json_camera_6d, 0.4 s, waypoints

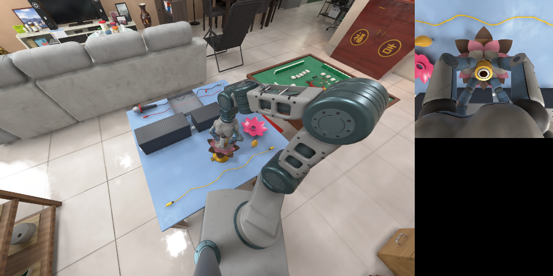R 82 8 690, 0 56 83, -96 -23 16, 51, tips 0 -35 157, 35 0 157, 0 35 158, -35 0 158. Base. Head 8 56. Camera 746, 0 -56 -83
{"arm": {"position": [0.082, 0.008, 0.690], "rotation": [-0.285, 0.797, -0.532, -0.959, -0.234, 0.162], "gripper": 0.051, "thumb": [0.000, -0.035, 0.157], "index": [0.035, 0.000, 0.157], "middle": [0.000, 0.035, 0.158], "ring": [-0.035, 0.000, 0.158]}, "base": [0.000, 0.000, 0.000], "head": [0.138, 0.977]}

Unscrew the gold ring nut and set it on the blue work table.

{"arm": {"position": [0.083, 0.009, 0.690], "rotation": [-0.933, 0.299, -0.201, -0.361, -0.775, 0.520], "gripper": 0.051, "thumb": [0.000, -0.036, 0.157], "index": [0.036, 0.000, 0.157], "middle": [0.000, 0.035, 0.158], "ring": [-0.036, 0.000, 0.157]}, "base": [0.000, 0.000, -0.001], "head": [0.136, 0.975]}
